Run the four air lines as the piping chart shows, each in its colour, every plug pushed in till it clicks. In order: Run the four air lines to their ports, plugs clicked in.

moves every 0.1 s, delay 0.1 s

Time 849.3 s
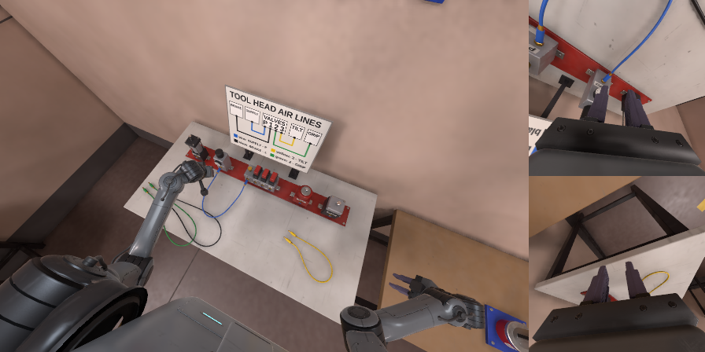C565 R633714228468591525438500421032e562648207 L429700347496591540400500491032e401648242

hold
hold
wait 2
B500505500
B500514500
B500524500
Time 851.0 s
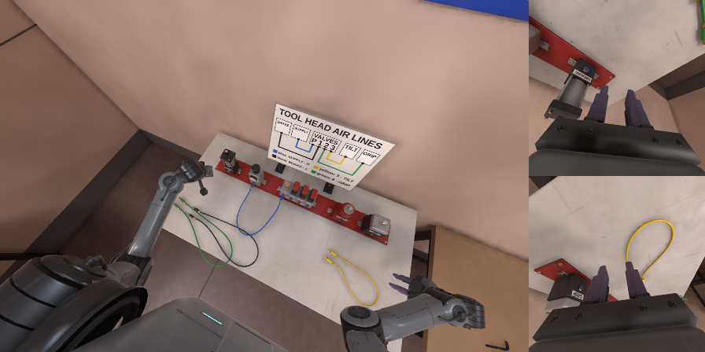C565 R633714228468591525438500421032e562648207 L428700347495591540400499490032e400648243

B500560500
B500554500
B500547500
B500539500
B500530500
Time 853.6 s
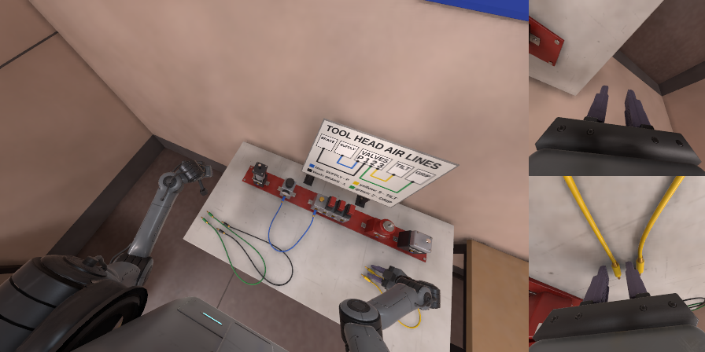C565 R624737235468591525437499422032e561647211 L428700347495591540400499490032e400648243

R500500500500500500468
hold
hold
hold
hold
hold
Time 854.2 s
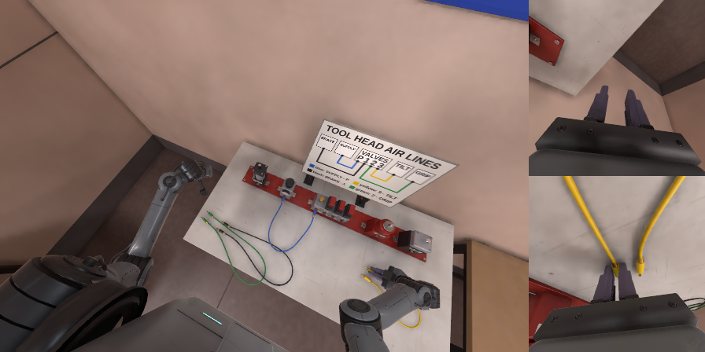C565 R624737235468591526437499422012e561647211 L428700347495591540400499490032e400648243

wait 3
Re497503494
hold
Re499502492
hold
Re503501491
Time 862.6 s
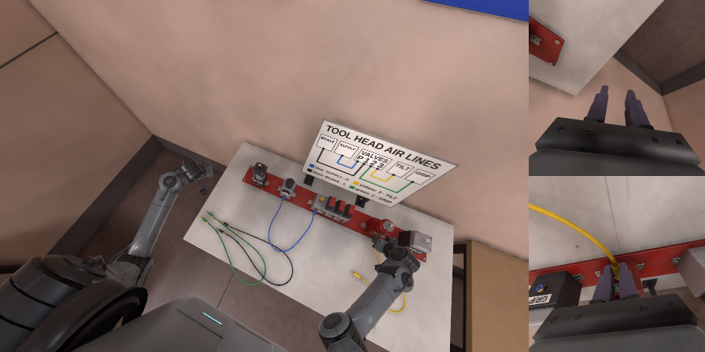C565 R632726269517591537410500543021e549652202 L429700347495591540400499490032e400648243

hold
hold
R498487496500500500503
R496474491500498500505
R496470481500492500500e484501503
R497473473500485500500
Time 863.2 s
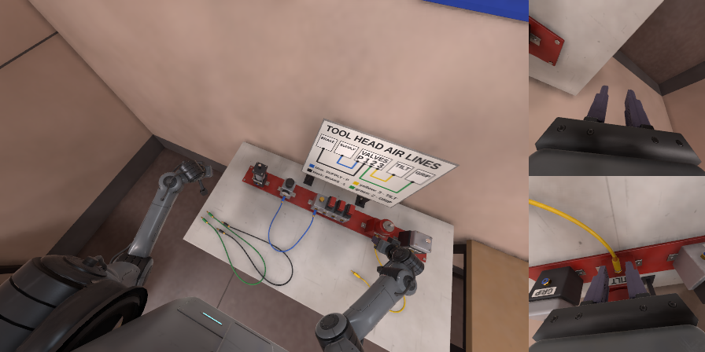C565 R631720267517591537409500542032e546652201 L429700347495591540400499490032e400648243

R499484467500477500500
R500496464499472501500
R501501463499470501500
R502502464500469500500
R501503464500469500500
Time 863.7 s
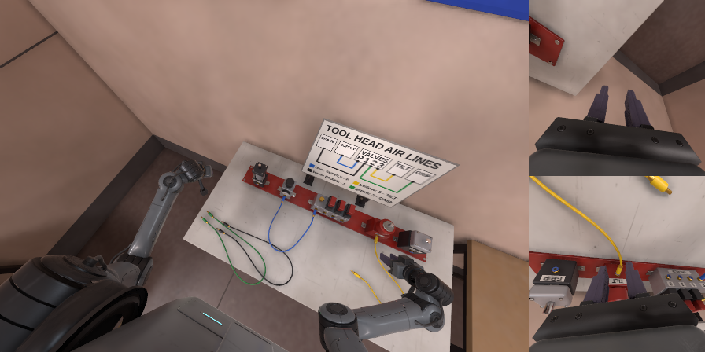C565 R631712251502591540400500506032e549650210 L429700347495591540400499490032e400648243

R501502463500470501500e535489513
R502502463500470501500e530490508
R502502464500470501500e526493500
R502502464499471500500e521496492
R502501467499474500500e518498489
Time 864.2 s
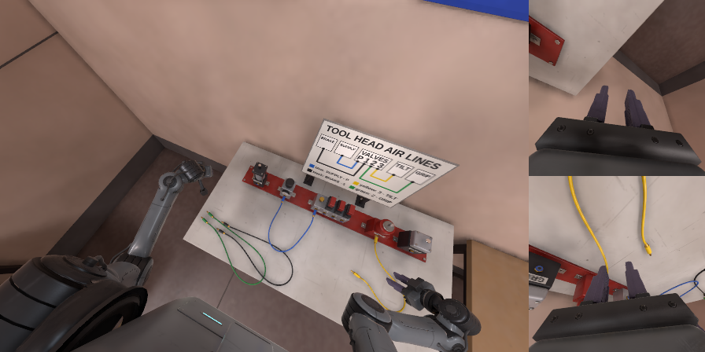C565 R631714229478591534416500446032e566645214 L429700347495591540400499490032e400648243

R501502475500481500500e512499489
R501501485500487500500e505500492
R500501492499493500500
R500500497
R500500499500500500500
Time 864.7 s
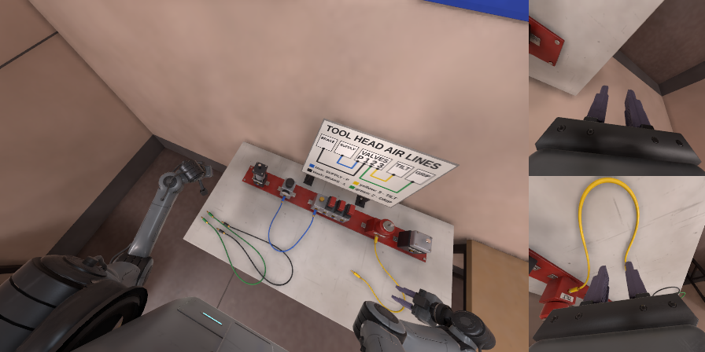C565 R632715217468591525437500422032e571645209 L429700347495591540400499490032e400648243

hold
hold
hold
B500509500
B500525500
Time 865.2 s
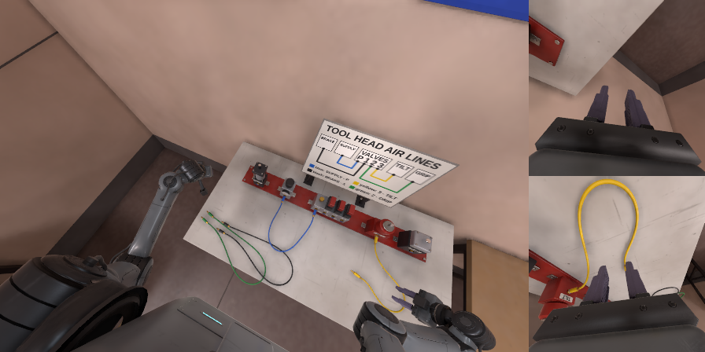C565 R632714216468592525438500422032e571645209 L429701347495591540400499490032e400648243

B501539500
B501544500
B500539500
B500526500
hold
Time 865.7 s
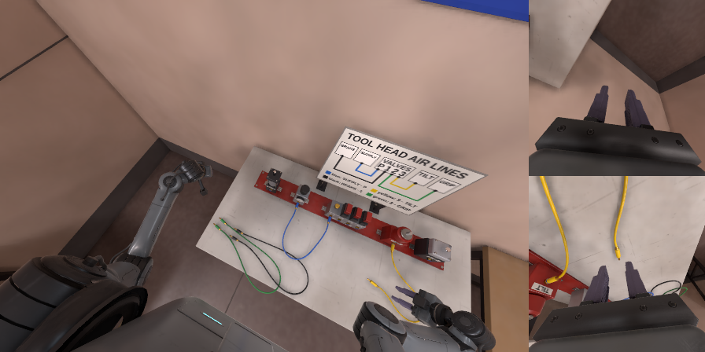C565 R632715217468591525438500422032e573645209 L428700347495591540400499490032e402648242

hold
hold
hold
hold
hold
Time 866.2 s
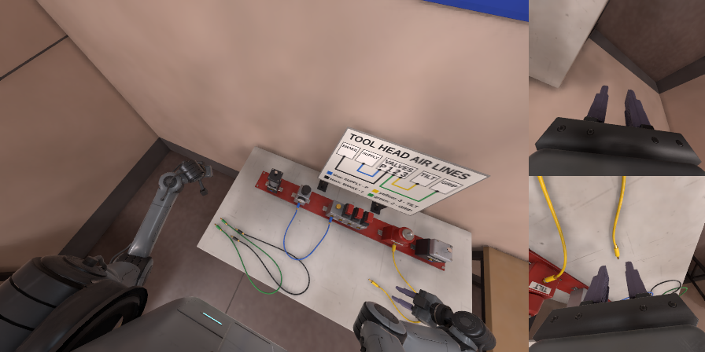C565 R632715217468591525438500422032e571645209 L428700347495591540400499490032e400648243

hold
hold
hold
hold
hold
R494511505
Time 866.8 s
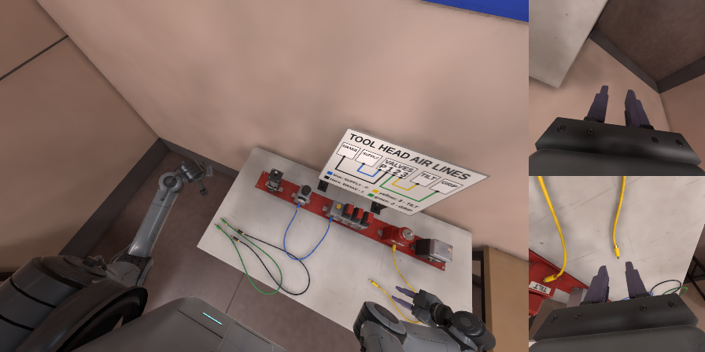C565 R632715217468591525438500422032e571645209 L429700347495591540400499490032e400648243

R488522509500501500500
R484529511
R485531511501501500500
R490529507
R496525503
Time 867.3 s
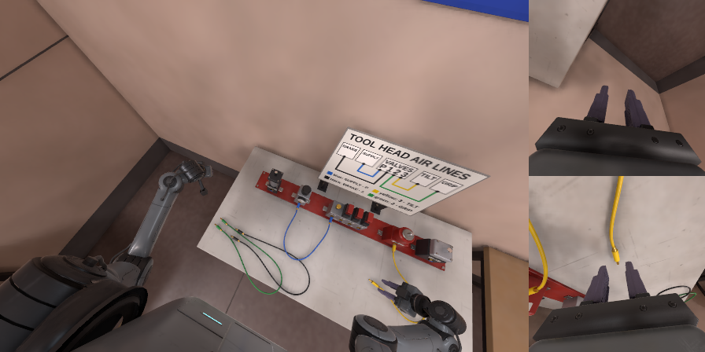C565 R625728222468591526437500422032e567648202 L429700347495591540400499490032e400648243

R500521501
R500517500
R500510500
hold
hold
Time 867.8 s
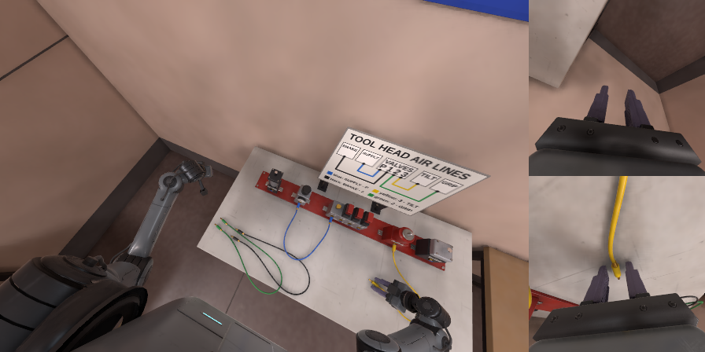C565 R625737222468591526437500422032e569648194 L429700347495591540400499490032e400648243

R500500500500500500468
hold
hold
hold
hold
hold
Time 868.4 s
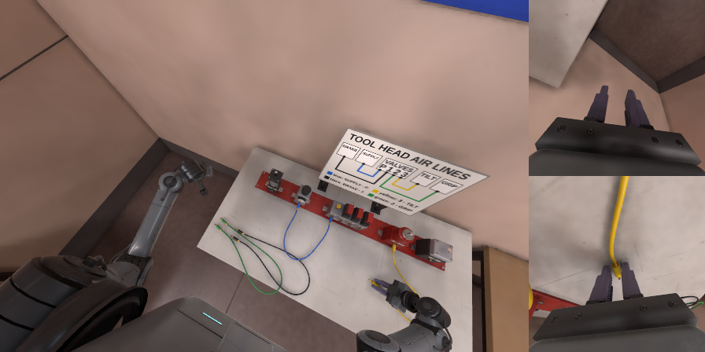C565 R625737222468591526437500423013e570648194 L429700347495591540400499490032e400648243

hold
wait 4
Re508498491
Re515496485
Re516494484
Re516493485
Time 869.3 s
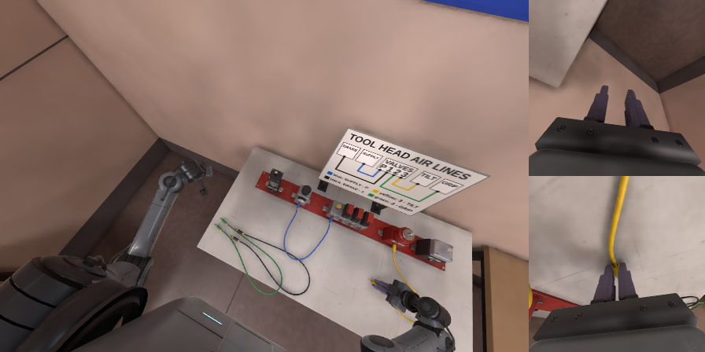C565 R625737222469591526437500422012e573647190 L429700347495591540400499490032e400648243

Re516493485
Re515493485
Re515492487
Re514491488
Re514491489
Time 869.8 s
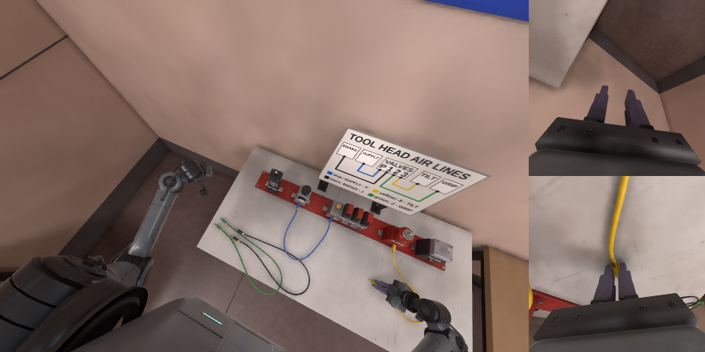C565 R625737222468591526437500423012e581644183 L429700347495591540400499490032e400648243

Re513492489
Re512492490
Re512491491
Re512490492
Re512490492
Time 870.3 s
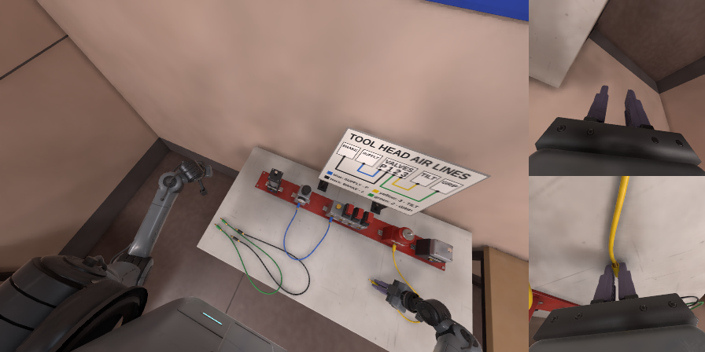C565 R625737222468591526437500422012e588639177 L429700347495591540400499490032e400648243

Re512490493
Re511490494
Re511489494
Re511489494
Re511489495
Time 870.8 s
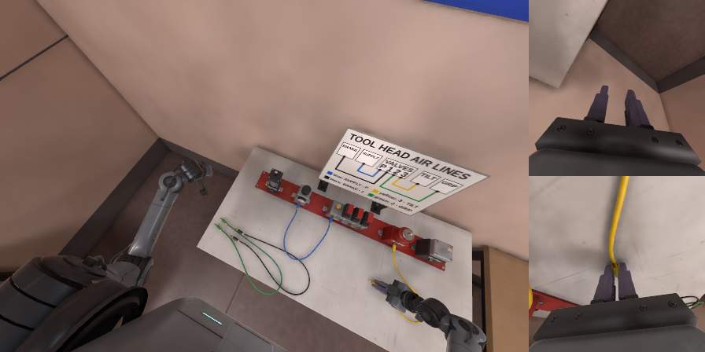C565 R625737222468591526437500423012e595633173 L429700347495591540400499490032e400648243

Re511488496
R500498501e510488494
R499486504500502500500e506490485
R497474508500504500500
R495464514500507500500
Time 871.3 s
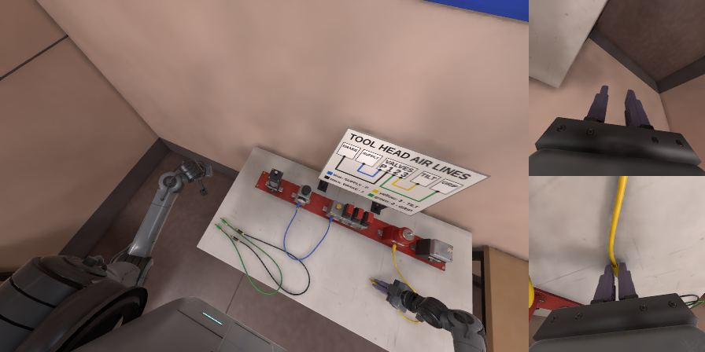C565 R625734223469591526436500423012e600627169 L429700347495591540400499490032e400648243

R493459520500511500500e501489474
R492463527500519500500
R491471533500525501500
R489481535501529501500
R491488534501530500500
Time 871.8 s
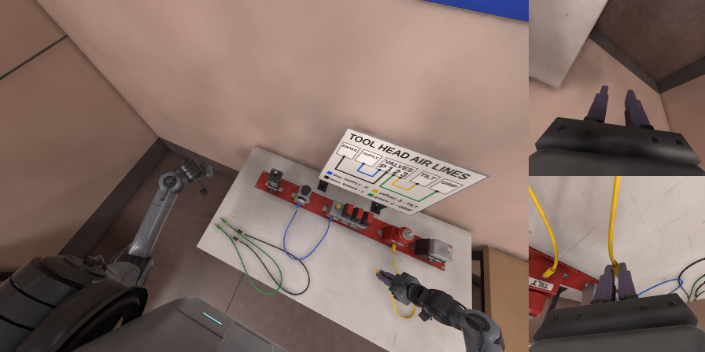C565 R621715235478592533416500445012e597625156 L429700347495591540400499490032e400648243

R491492532500530500500
R492493533500530500500
R492492533501530500500
R491492531501530500500
R492493529500528500500
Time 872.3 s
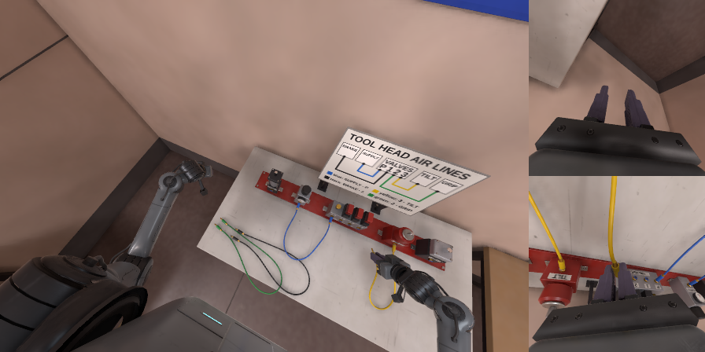C565 R616710254500591541400500500012e586635158 L429700347495591540400499490032e400648243

R493494526500525500500e478519518
R494496520500519499500
R495498512500513499500
R498498506500507500500
R500499503
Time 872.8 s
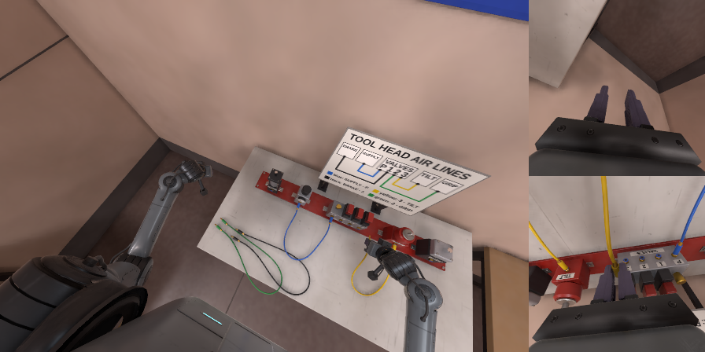C565 R613707266517591537409500541012e576643165 L428700347495591540400499490032e400648243

hold
R500500500500500500500
hold
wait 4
R497511502
R494522504
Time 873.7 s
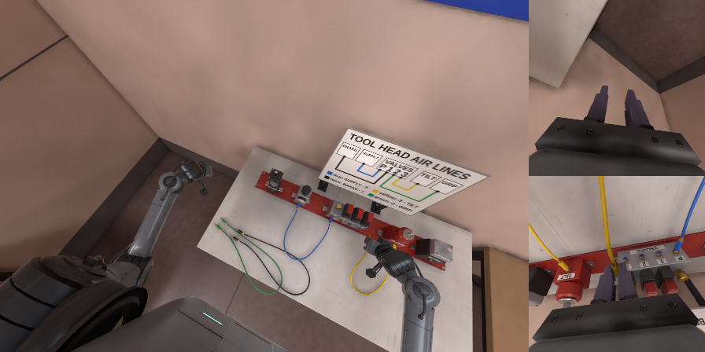C565 R613707267517591537410500543012e576644166 L429700347495591540400499490032e400648243

R492527506
R493528507
R495525507
R497520506
R499514505
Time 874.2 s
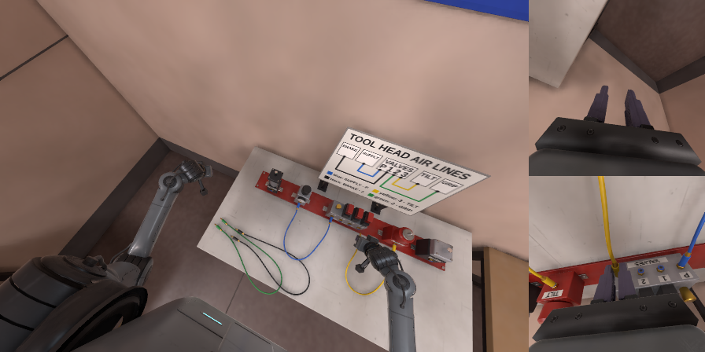C565 R609719270517591537410500543012e575645169 L429700347495591540400499490032e400648243

R501509505
R502505505
R502503505
R502501505
R502500504
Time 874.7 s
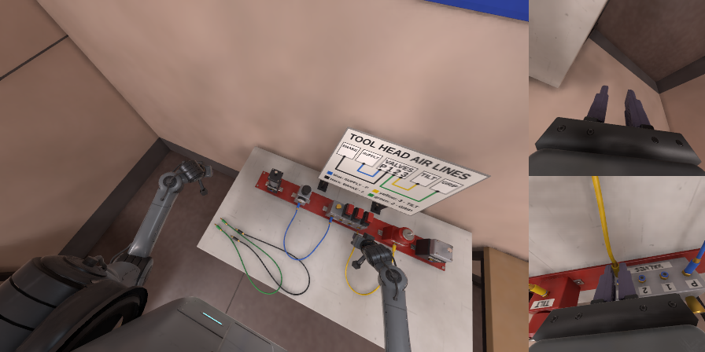C565 R610726273517591537410500543012e575645173 L429700347495591540400499490032e400648243

R502500504
R502500504
R503499506
R504499508
R507498513502501499500
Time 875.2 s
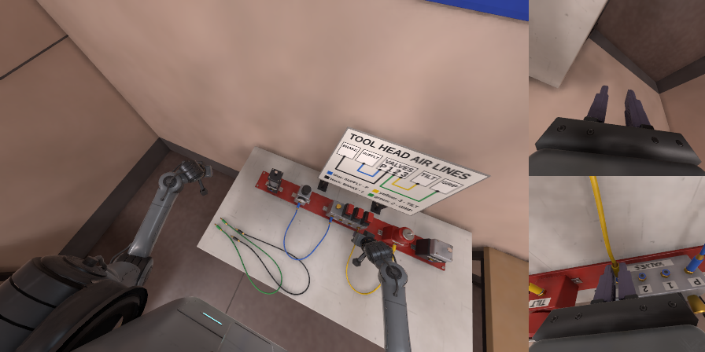C565 R611726275517592537410500543012e576645175 L428700347495591540400499490032e400648243

R509496518503501498500
R508495516503500498500
R509493519
R509493519505501498500
R508494517
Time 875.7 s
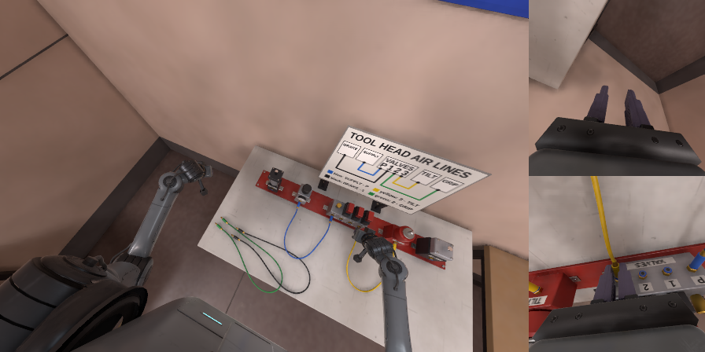C565 R612726277517592536409501542012e577645180 L428701346495592540400499490032e400648243

R503497505502501500500
R499499498501500500500
R499500496500500500500
hold
R498500497
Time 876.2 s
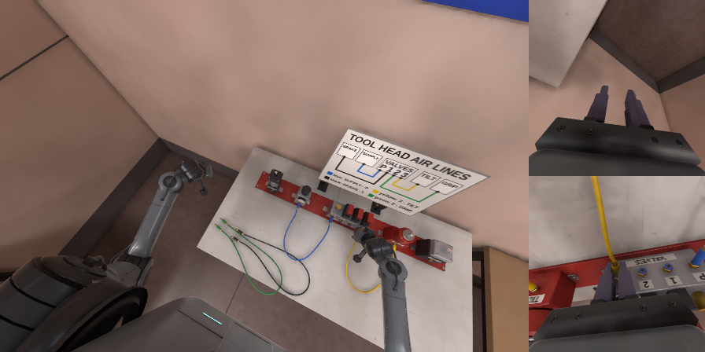C565 R612726278518591537410500543012e576646178 L429700347495591540400499490032e400648243

hold
hold
R499500498
R500500500500500500515
hold
hold
